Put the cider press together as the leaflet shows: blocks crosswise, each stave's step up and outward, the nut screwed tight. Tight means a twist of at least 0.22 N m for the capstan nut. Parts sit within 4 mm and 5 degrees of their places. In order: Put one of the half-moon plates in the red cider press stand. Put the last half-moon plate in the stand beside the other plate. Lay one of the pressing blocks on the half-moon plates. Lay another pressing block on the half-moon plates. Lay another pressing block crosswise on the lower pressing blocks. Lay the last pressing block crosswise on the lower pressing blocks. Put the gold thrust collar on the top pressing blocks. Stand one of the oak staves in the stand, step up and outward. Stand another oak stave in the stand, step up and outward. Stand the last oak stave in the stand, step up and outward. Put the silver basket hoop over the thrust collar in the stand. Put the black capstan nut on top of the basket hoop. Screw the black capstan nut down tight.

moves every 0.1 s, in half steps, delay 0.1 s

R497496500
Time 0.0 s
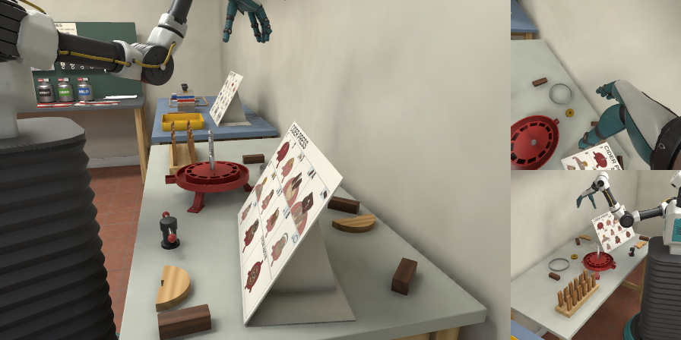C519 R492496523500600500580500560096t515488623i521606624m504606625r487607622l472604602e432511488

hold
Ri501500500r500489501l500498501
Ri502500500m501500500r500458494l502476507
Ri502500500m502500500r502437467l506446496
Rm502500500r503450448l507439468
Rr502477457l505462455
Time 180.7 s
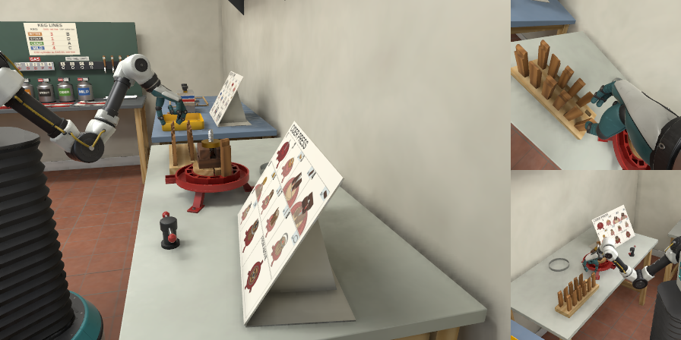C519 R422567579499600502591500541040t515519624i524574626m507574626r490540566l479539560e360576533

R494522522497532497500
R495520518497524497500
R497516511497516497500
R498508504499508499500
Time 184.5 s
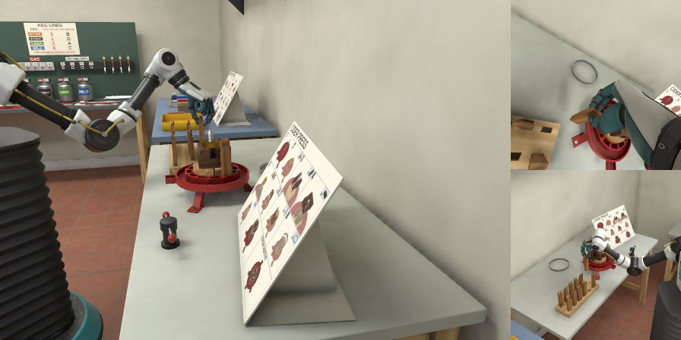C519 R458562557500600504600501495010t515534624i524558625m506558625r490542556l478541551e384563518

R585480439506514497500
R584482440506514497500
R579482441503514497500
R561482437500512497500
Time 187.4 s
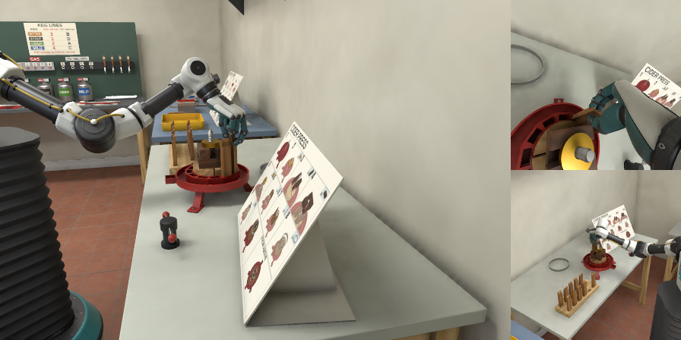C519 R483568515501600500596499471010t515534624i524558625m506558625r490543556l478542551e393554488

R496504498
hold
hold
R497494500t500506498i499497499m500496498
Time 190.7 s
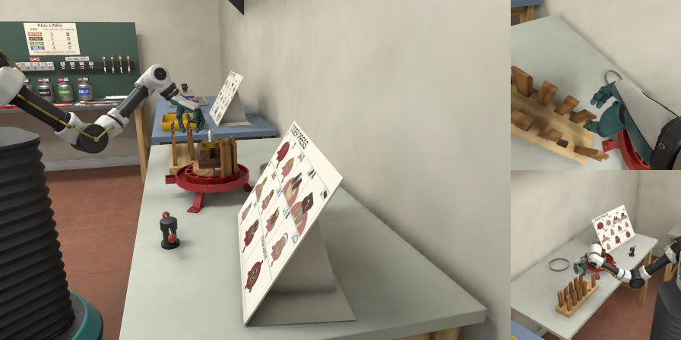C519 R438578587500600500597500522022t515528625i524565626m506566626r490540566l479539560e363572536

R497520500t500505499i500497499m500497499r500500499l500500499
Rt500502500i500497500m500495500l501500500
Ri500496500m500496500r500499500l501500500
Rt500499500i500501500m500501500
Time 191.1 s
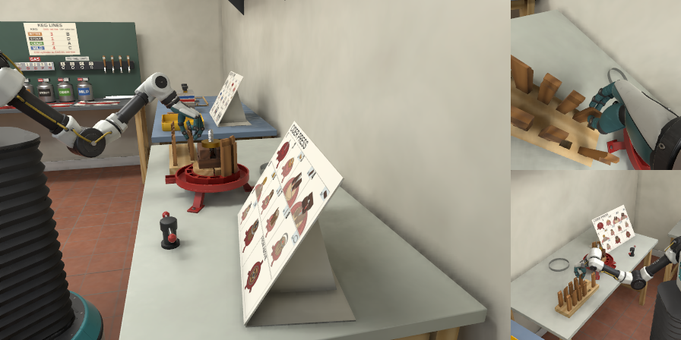C519 R438582587500600500597500522012t515533624i524560625m506560625r490540566l479539559e362573536

Rt500505498i499500499m500500499r500500499l500500499
Rt501510497i499497499m500497498r500500497l500500498
Rt501511497i499495499m500495498l500500497
R496494498i499494498r500500497
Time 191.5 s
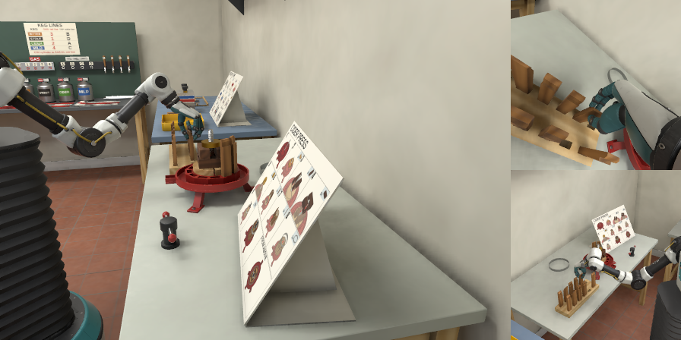C519 R438582587500600500597500522011t515534623i523560625m506561625r490540565l479539558e362573536

R496478498i499494498m499494498r500500497l501500497
R499460499t501510497i499494498r500500497
R503444497r500500497l501501498
R507442490r500501497l500500498
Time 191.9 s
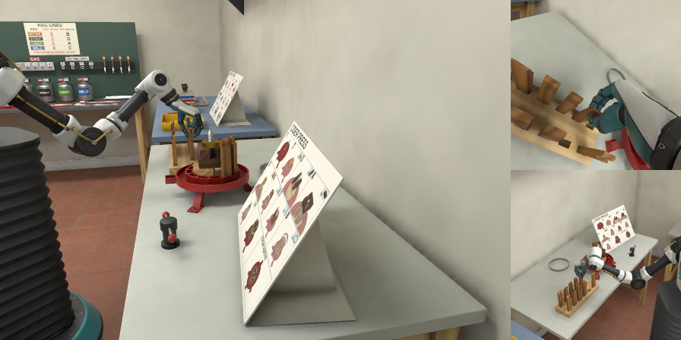C519 R438577586500600500597500522010t515535624i523559625m506559625r490539561l479539555e364571537

R522450471
R541458450r500501498l500500498
R558466434
R567472425
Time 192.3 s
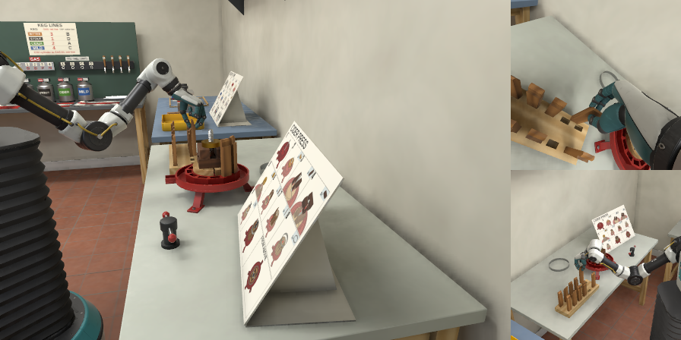C519 R445568579500600500597500522010t515535624i523559625m506559625r490540558l479540553e373567532

R569476421t500510497r500501499l500501499
R567476420
R566476418
R563478418500500497500r499501499l500501499
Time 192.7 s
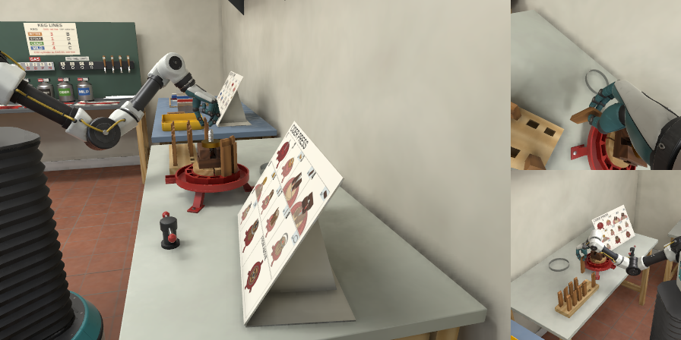C519 R459564563500600500597500522010t515535624i523559625m506559625r490541557l479541551e385562517

R563480415500500494500
R562480414502500493500
R557484412
R553486411502500496500
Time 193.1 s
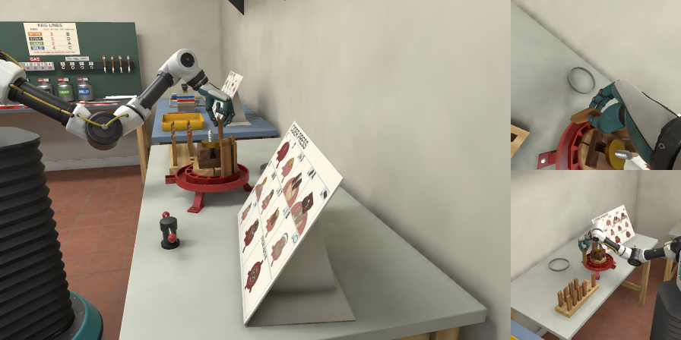C519 R471561548502600500597498523010t515535624i523559625m506559625r490542556l478541551e391558505

R549494412500500500500
R540500420500500503500
R527506438500500506500
R515508458498500504500
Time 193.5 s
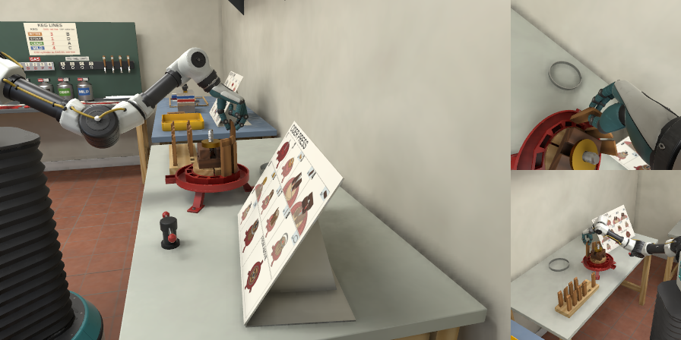C519 R483561529501600500597498523010t515535624i523559625m506559625r490542556l478541551e395550489

R506504480
R499498493
hold
hold
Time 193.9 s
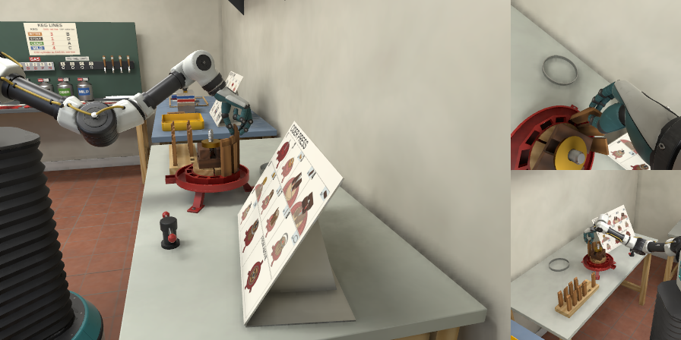C519 R485562525500600500597500523010t515535624i523559625m506559625r490542556l478541551e395549487

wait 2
R494496500
R492498500
R486498500
R489502500
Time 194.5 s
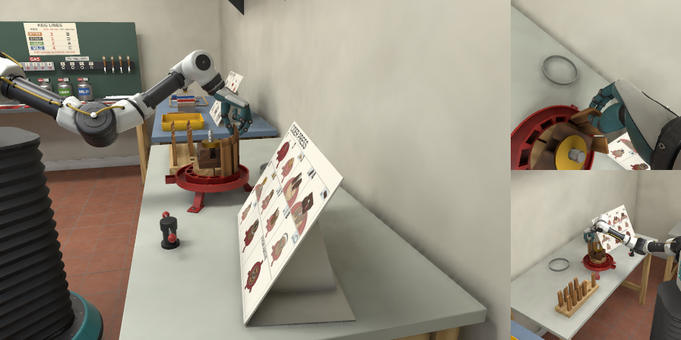C519 R484562525500600500597500523010t515535624i523559625m506559625r490542556l478541551e395549486

R493504498
R497508500
R497508500
R497508500
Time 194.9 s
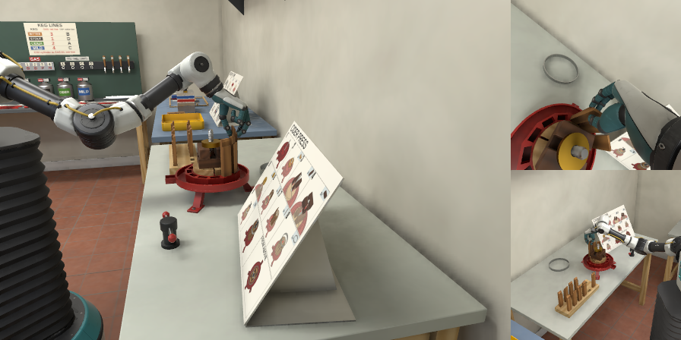C519 R483564525500600500597500523010t515535624i523559625m506559625r490542556l478541551e394550484

R497506500
R496506498
R496508498
R497508500
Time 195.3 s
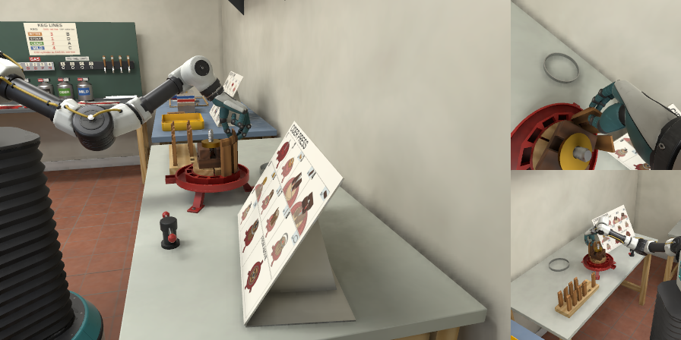C519 R483567525500600500597500523010t515535624i523559625m506559625r490542556l478541551e394551484

R497508500
R497508500
R496506498
R497502500
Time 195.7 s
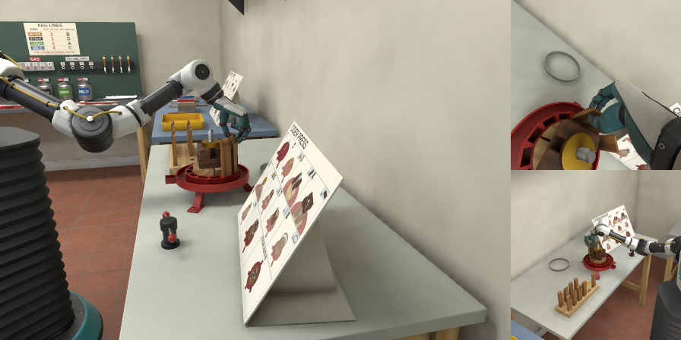C519 R483569525500600500597500523010t515535624i523559625m506559625r490542556l478541551e393552483

hold
hold
hold
R496496498t500505499i500497499m500497499
R496490498t500501500i500499500m500499500
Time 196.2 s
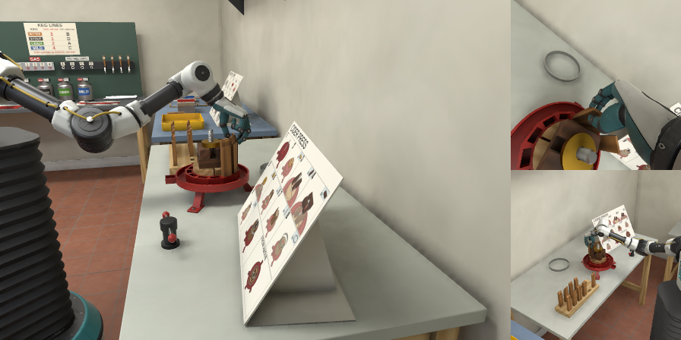C519 R483570525500600500597500523010t515535624i523559625m506559625r490542556l478541551e393552483

R497478500t500498500i500502500m500502500
R497464500t500497500i500504500m500504500
R494446503t500491500i500510500m500510500r500499502l500499501
R493438507t500488500i500512500m500512500r500500504l500499503
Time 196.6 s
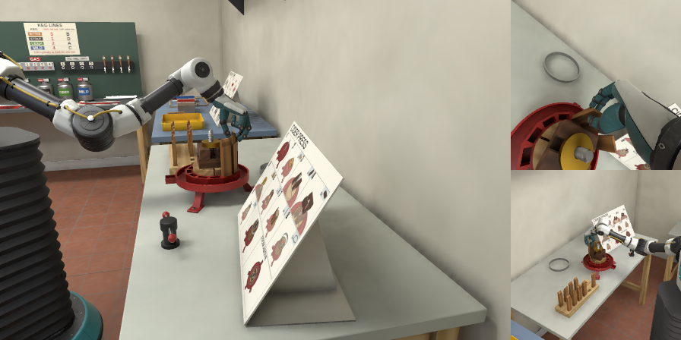C519 R483565525500600500597500523016t515532624i523562625m506562625r490542556l478541551e395550485

R482444528r500499503l501498506
R469462552503500500500r500499506
R456482575l500500502
R448494591504500502500r500500504l500500502
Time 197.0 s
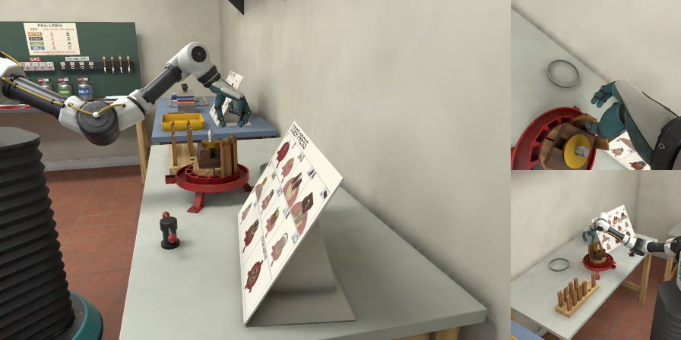C519 R479556532500600501597500523037t514521624i523573625m506573625r490540562l479539556e395551494

R444504598r500500502
R444508598503500500500i500501500r500500502l501499503
R445512596503500500500l501500502
R445512596504500502500
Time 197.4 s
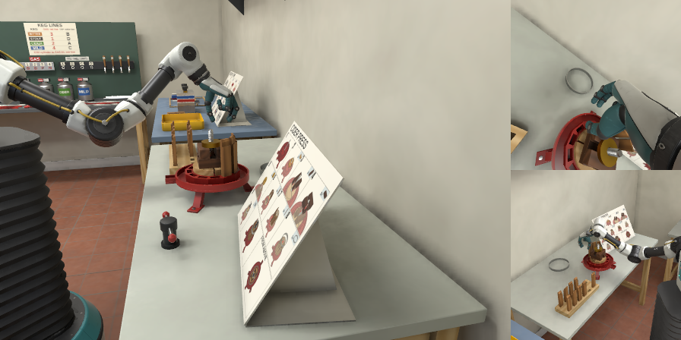C519 R468558552500600503597500523038t514520624i523574625m506573625r490540565l479539559e390557511

R445512596
R445514596503500503500
R444512598504500502500
R444512598
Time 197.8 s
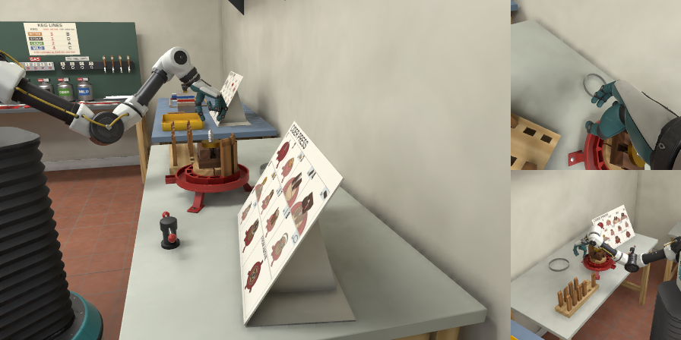C519 R457561572498600506597501522039t514520624i523574625m506573625r490540566l479539559e381561528

R445512596503500500500
R445512596503500500500
R445514596503500500500
R445514596504500502500
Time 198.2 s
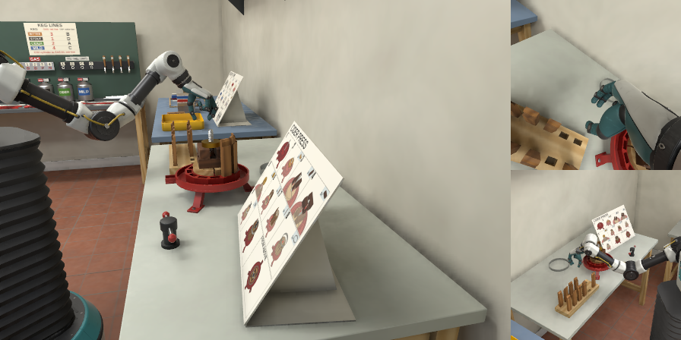C519 R448564590498600508597500522039t514520624i523574625m506573625r490540566l479539559e373561540

R445516596504500502500
R445516596
R448516591504500499500
R451518582
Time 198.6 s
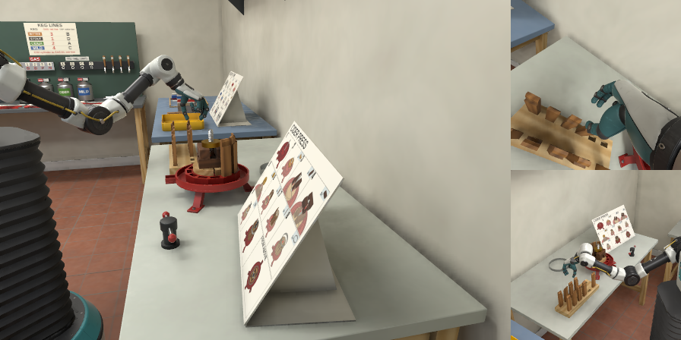C519 R436568613497599510597501522039t514520624i523574625m506573625r490540566l479539559e360557555

R463518560503500500500
R476514539503500500500
R490506518
R494500506
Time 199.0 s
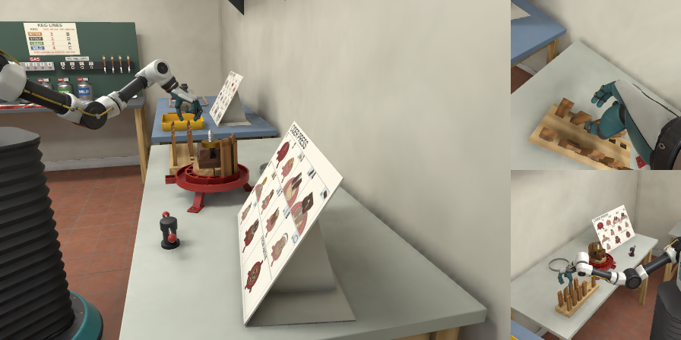C519 R430572624497599511598500522039t514520624i523574625m506573625r490540566l479539559e356555558

hold
hold
R496516498t501505500i500495500m500495500
R496538498t501511500i500489500m500489500
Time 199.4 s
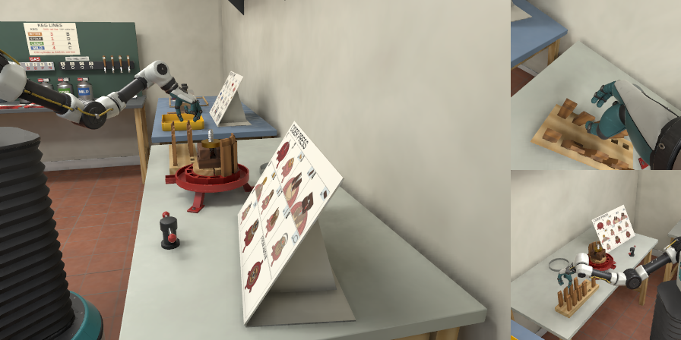C519 R429573624497599512598500522039t514520624i523574625m506573625r490540566l479539559e356555559

R496546498t500511500i500489500m500489500
R499538499t500510500i500489500m500489500
R499522499t500505500i500496500m500495500
Rt500502500i500496500m500496500
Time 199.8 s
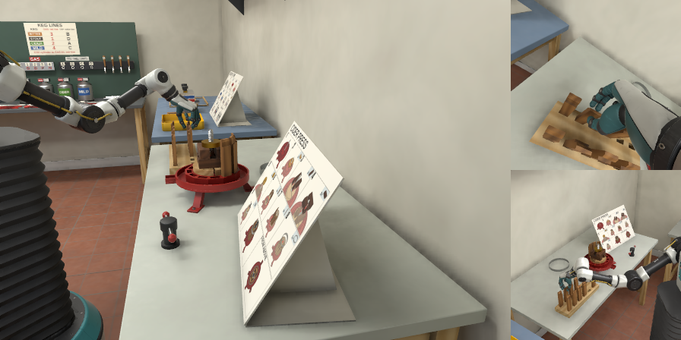C519 R429581624497599512597500522015t515532624i523562625m506561625r490540566l479539559e354558557

Ri500499500m500499500
Rt501505498i500497499m500497498r500500499l500500499
Rt501511496i499496498m500496497r500500497l500500497
Rt501511496m500495497
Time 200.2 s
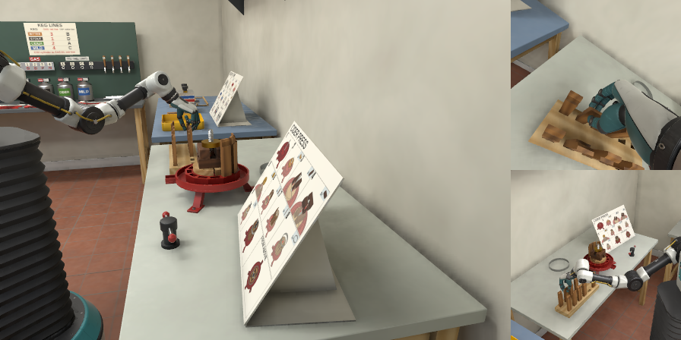C519 R429582624497599512597500522011t515533624i524559625m506559625r490540565l479539559e354559557

Rt501511497i499495499m500495498r500500497l501501497
Rm500494498r500500497l501501498
Rl501501498
R497492500r500500497l500500498
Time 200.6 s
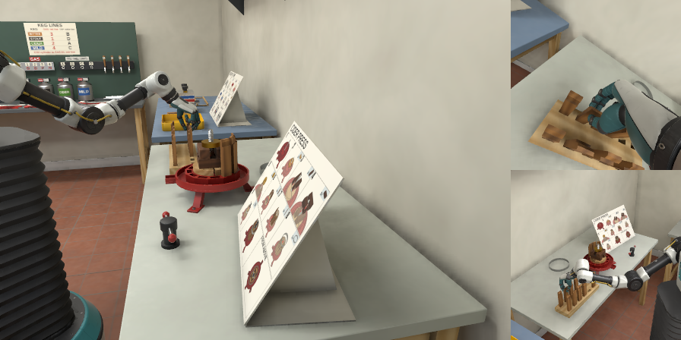C519 R429582624497599512597500522010t515534624i523559625m506559625r490540562l479540555e354559557

R497476500
R497458500i499495498r500501497l500500498
R501448499501498499500
R507452496500496497500
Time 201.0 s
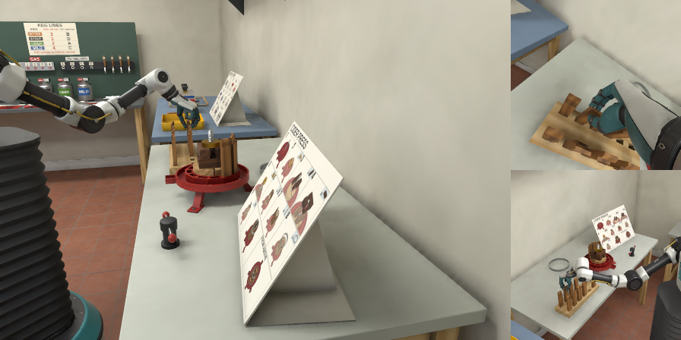C519 R429577624497599512597500522010t515534624i523559625m506558625r490541558l479540553e355557558

R533462485504494493500r500501498l500501499
R556476472509490489500
R565482444507486490500
R562482420504484496500r499501499l500501499
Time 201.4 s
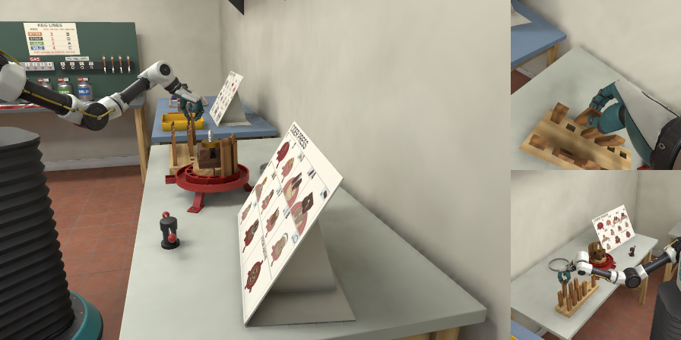C519 R438571621502599516596494528010t515534624i523559625m506558625r490542556l478541552e362558553

R555478404501482499500
R549480398499482501500
R545480396497484503500
R545480396497484503500
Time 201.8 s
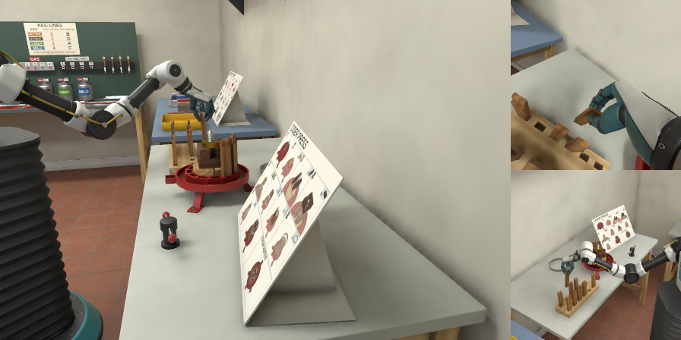C519 R449568601500599516592493539010t515534624i523559625m506558625r489543556l478542551e374562538

R547480395497484503500
R545480396497484503500
R547480395496482504500
R545480396497482503500
